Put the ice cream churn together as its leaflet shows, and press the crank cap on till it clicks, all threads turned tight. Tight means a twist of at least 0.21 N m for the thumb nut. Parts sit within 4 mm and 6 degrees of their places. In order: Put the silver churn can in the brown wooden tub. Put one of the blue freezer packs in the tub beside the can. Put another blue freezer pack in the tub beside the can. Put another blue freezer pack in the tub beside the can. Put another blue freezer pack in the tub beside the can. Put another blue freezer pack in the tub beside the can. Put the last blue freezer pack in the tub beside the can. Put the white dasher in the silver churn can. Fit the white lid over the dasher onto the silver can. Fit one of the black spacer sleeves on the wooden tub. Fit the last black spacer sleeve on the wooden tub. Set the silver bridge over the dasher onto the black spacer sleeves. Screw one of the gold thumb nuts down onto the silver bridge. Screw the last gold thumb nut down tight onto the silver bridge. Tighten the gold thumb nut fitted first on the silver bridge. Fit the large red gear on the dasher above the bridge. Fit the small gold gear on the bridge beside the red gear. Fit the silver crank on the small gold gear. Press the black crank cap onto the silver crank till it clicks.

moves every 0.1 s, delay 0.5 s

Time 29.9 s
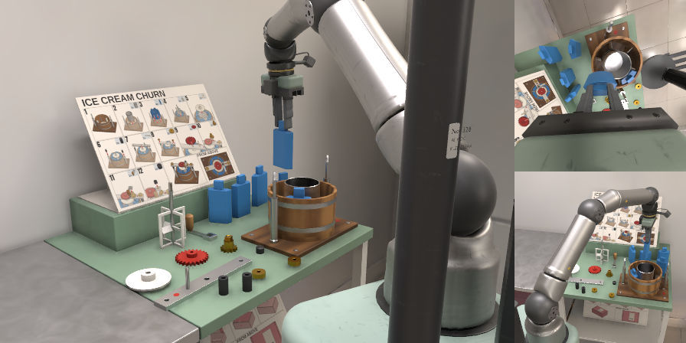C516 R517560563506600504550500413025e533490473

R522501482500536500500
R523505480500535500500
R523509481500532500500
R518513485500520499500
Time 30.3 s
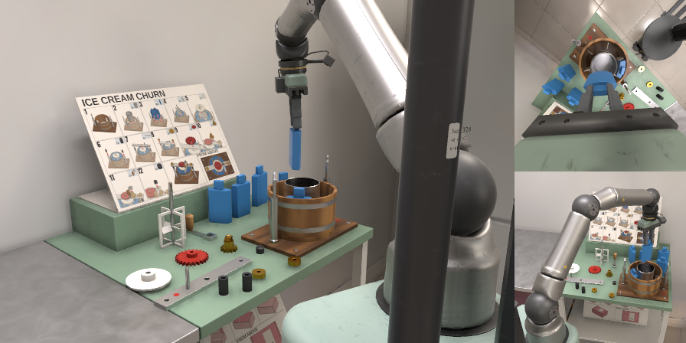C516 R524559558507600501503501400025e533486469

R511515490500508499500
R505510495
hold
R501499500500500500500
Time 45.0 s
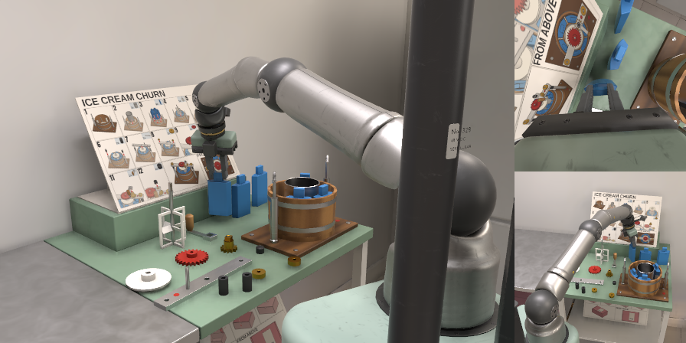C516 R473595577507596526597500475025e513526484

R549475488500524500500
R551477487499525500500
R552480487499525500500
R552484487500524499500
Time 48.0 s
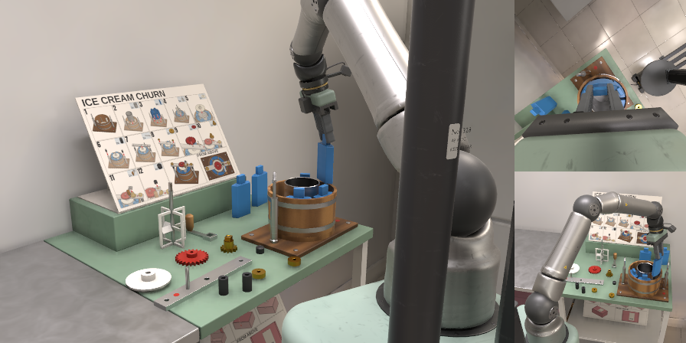C516 R544570561526596509533500405025e535487470

R500520500
R500511500
hold
hold
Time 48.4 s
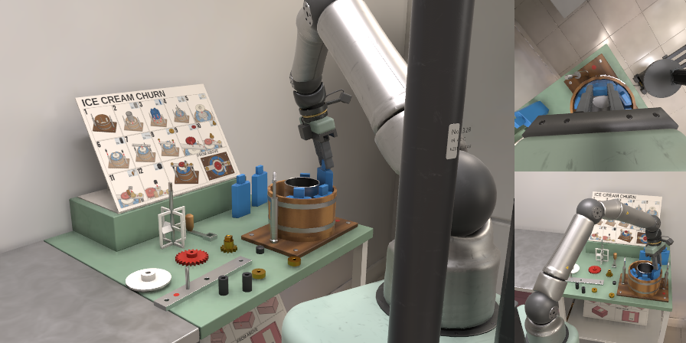C516 R544589561526596509533500405025e532494475

R500501500
hold
R500501500500500500510
R500501500500500500509
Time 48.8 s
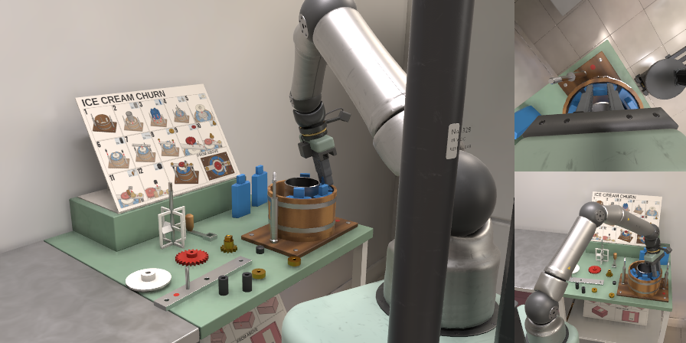C516 R544597561526596509533500405025e531496477

R500501500
hold
hold
hold
R500498500
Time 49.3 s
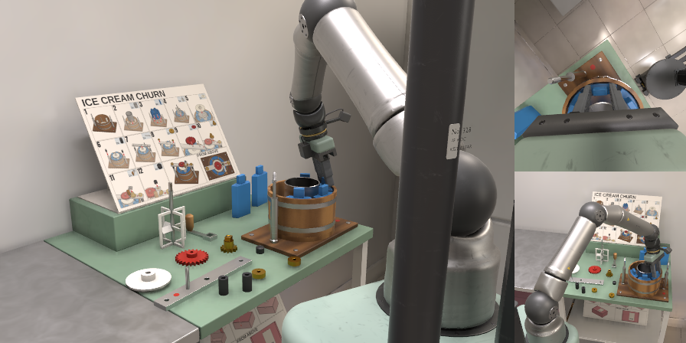C516 R544597561526596509533500405035e531496477

R500489500e505494497
R497479501500498500500
R487474507498490501500
R474476514497481503500
R469485517496473504500
R468492517496467504503
R469497517497464505500
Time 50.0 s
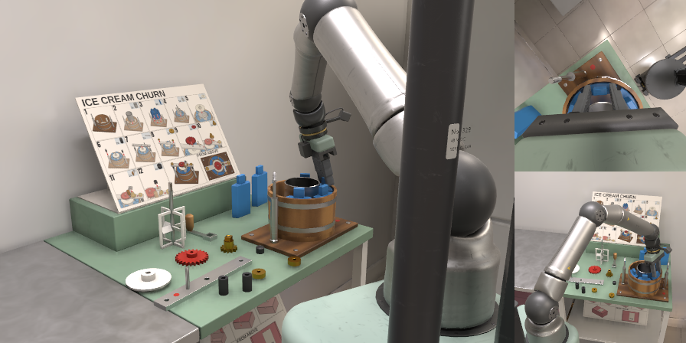C516 R543594561526596509533500406034e533494476

R471499516498464505500
R473500515500465504500
R472501514501464504500
R473501514502464504500
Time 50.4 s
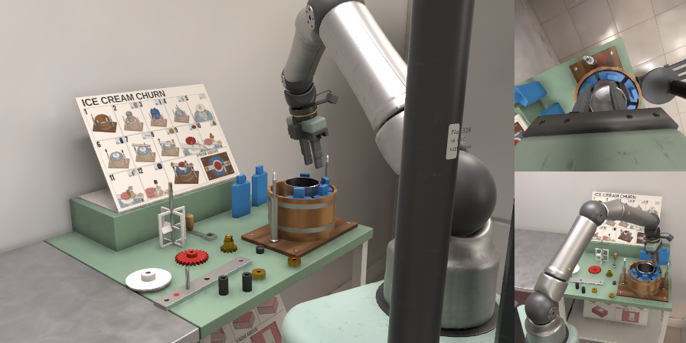C516 R534585566520597511557498418034e534494477

R474502514503464503504
R473502514504464502500
R472503514505465502503
R471504515507465502500
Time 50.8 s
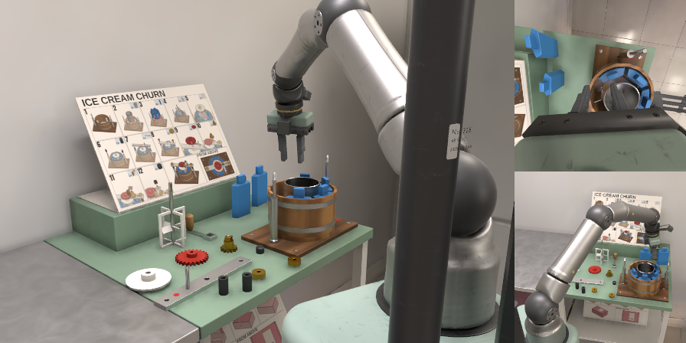C516 R519585574504599515594501466037e539499482

R469505516508465502500
R467507518509467502500
R467511518508471502500
R474513514506481501500
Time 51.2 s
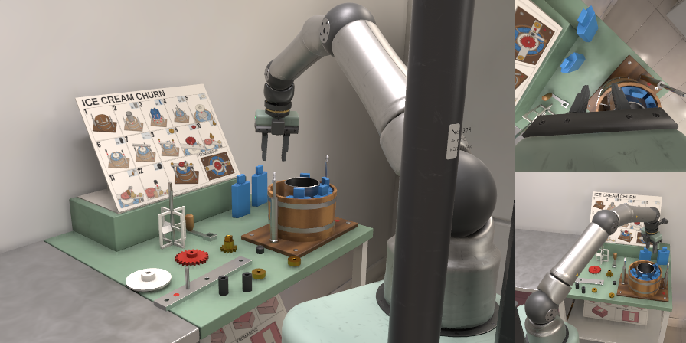C516 R507585579491598519598505521044e542505487

R483513509503492500500
R492507504
R497503501
hold
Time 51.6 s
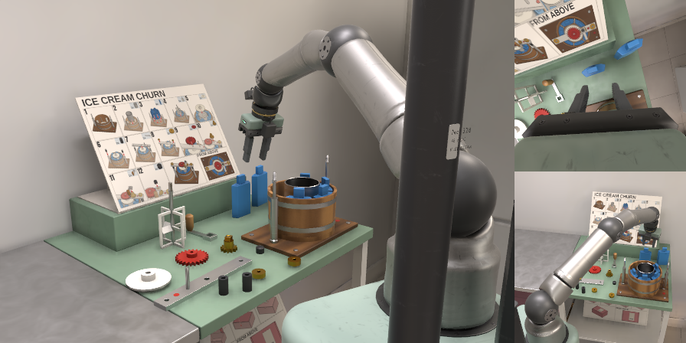C516 R494587586479595521578503563044e541513491

hold
R500511501
R500522501
R500525500
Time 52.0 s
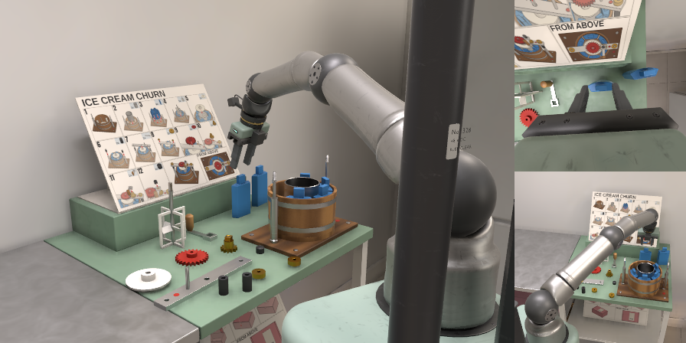C516 R486592590474594522565500576044e538525495

R500519500
R500510500
hold
hold
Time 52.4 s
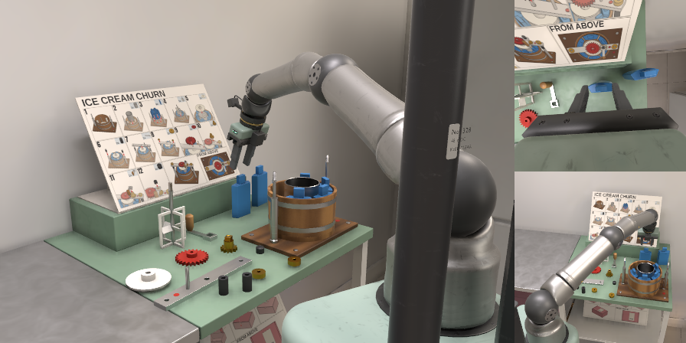C516 R486594590474594522565500576044e537525495

R500499500500500500468
hold
hold
hold
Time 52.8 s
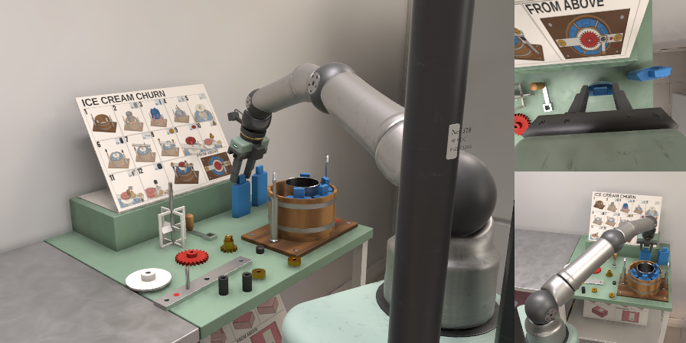C516 R486603590474594522565500576044e537529496

hold
hold
R500490500
R501478500
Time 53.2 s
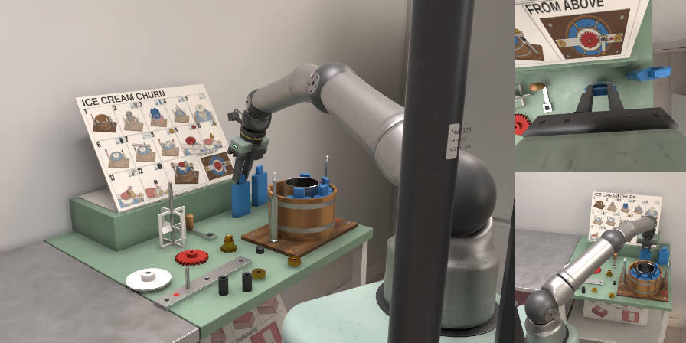C516 R486602590474594522565500576025e537529496

R503464498
R506457495
R511455490
R517458486
R522460482
R525463478
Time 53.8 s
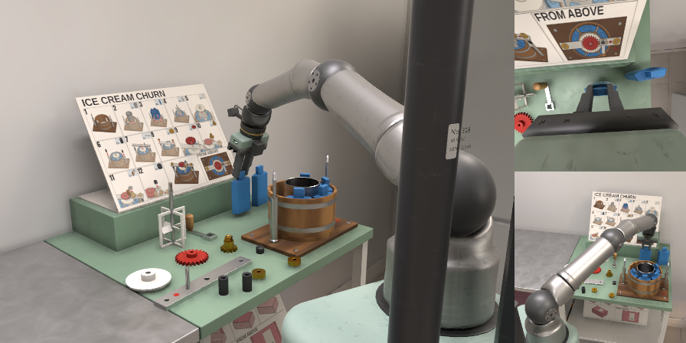C516 R486598590474594522565500576025e537527495

R529469475
R532474474
R534481472
R532489472
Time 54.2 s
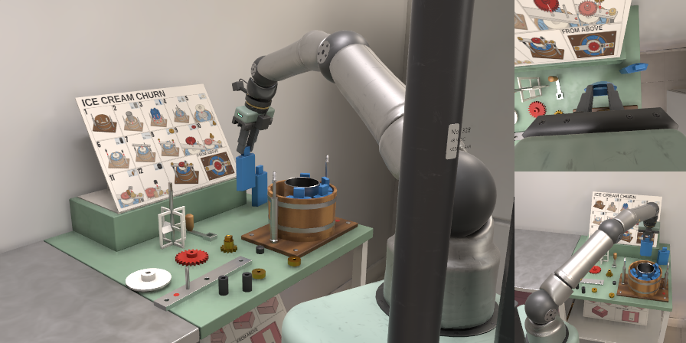C516 R491579586474594522565500576025e542512491

R524501480
R514510489
R505509496
hold
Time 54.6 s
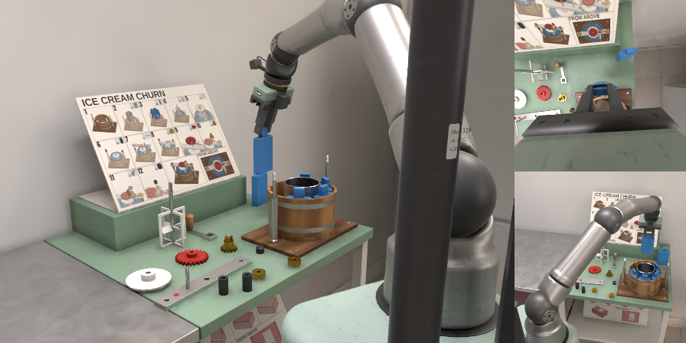C516 R506564574474594523565500576025e555488477

hold
R499510500
R498521500
R498530500
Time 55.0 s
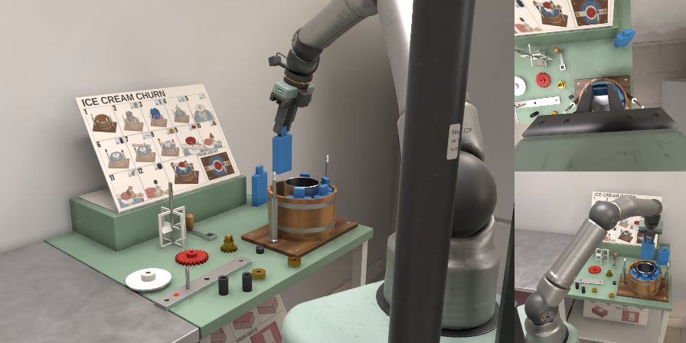C516 R515565567474594522565500576025e560483473

R500536500
R501540500
R500540500
R500535500
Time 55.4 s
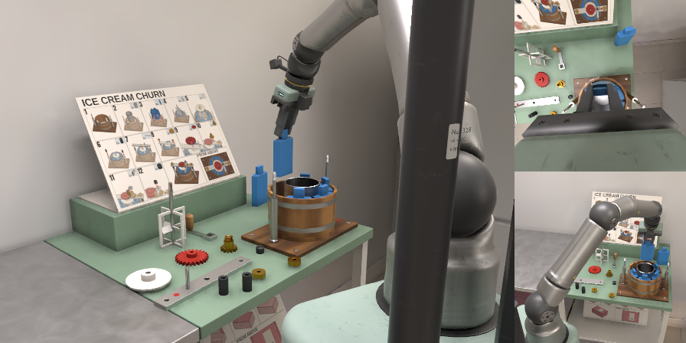C516 R515567567474594522565500576025e560484473

R500529500
R500519500
R500510500
R501504499
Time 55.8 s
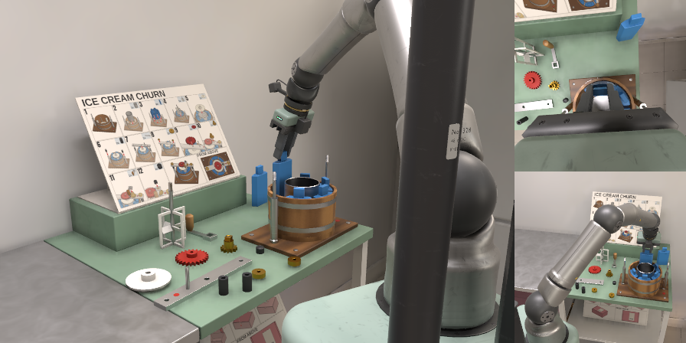C516 R514585567474594522565500576025e559490479

hold
hold
hold
R500501500500500500510
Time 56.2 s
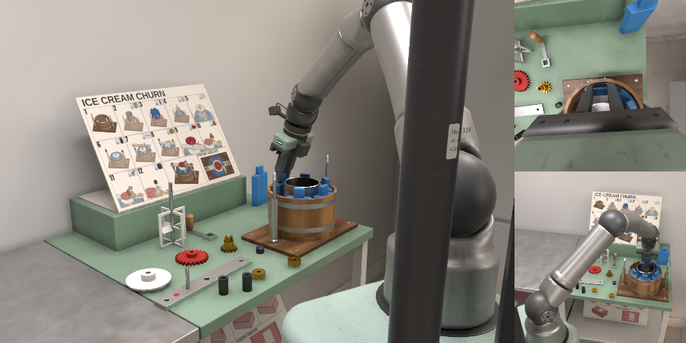C516 R514596567474594522565500576025e559494482

R500501500500500500509
hold
hold
hold
hold
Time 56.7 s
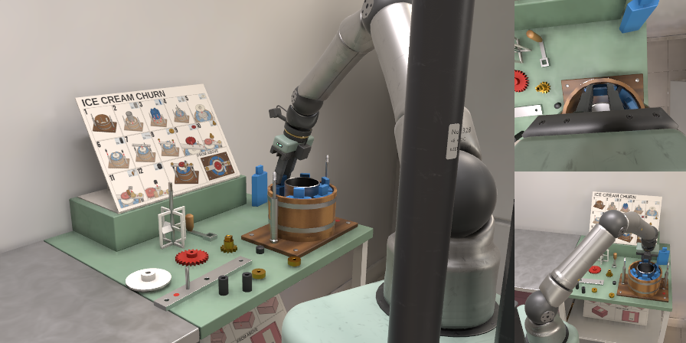C516 R514596567474594522565500576025e559494482

R500497500
R500487500e504495497
R499477503
R495473518503503502500
R488475535505506503504
R485485547507508505500
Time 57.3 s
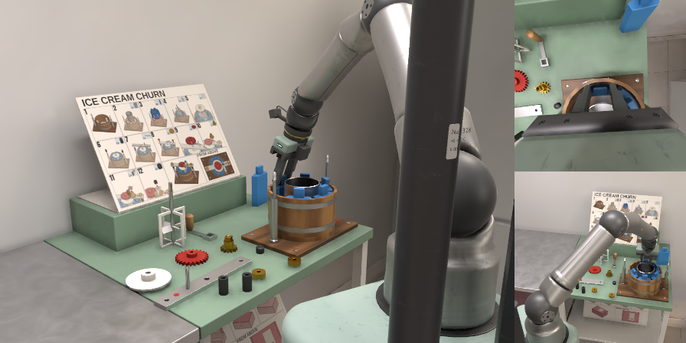C516 R514597567474594522565500576034e559494483

R484494553509510507505
R484500555511512508500
R483504555512512509500
R484509554511510509500
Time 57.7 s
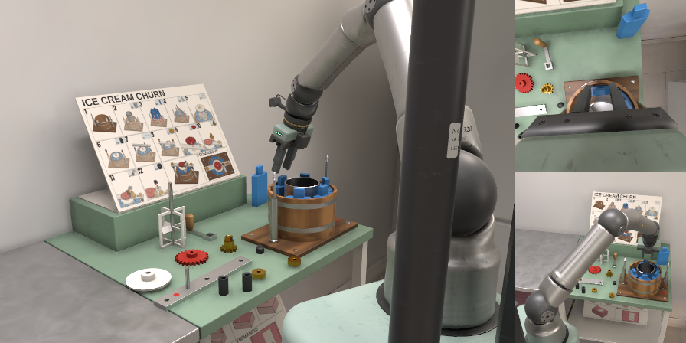C516 R513588570473593525567499574034e560492481

R486513550509509507500
R489516536506506505500
R493516522503502503503
R498510511
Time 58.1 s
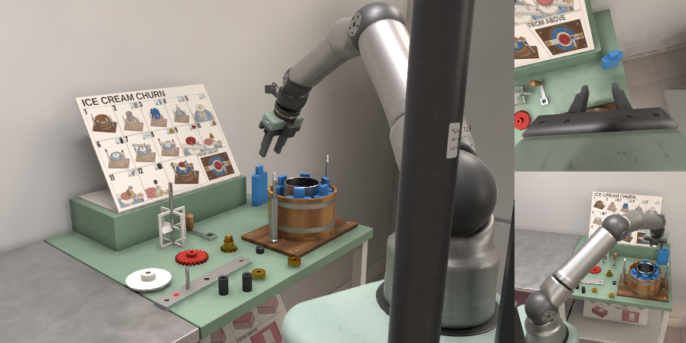C516 R505584595469585542579498562043e552508491

hold
hold
hold
hold
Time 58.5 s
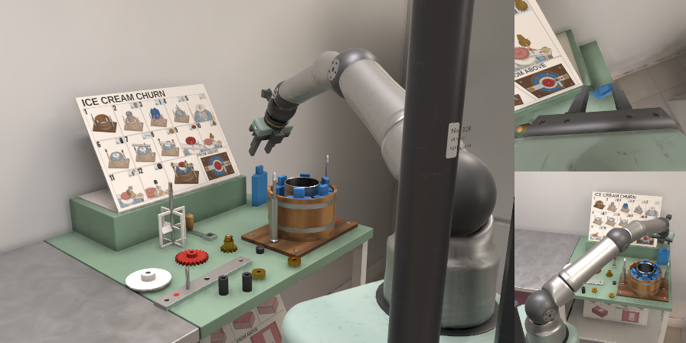C516 R499589612466578553585500553043e547524497

hold
R501512501
R501523501
R500525501500501500500
